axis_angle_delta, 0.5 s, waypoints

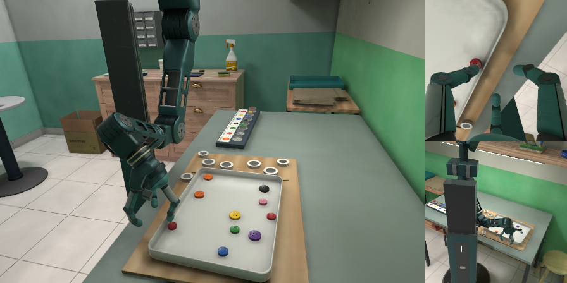R -68 -373 50, 0 0 -100, -86 51 0, 72, tips 0 -44 153, 38 22 152, -39 22 152. Base. Camera -19 -975 509, 17 90 -41, 98 -21 -4

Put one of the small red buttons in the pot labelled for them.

position: 0.1 0.0 -1.5; gripper: 7.2; thumb: 0.0 0.0 0.0; index: 0.0 0.0 0.0; middle: 0.0 0.0 0.0
base: 0.0 0.0 0.0
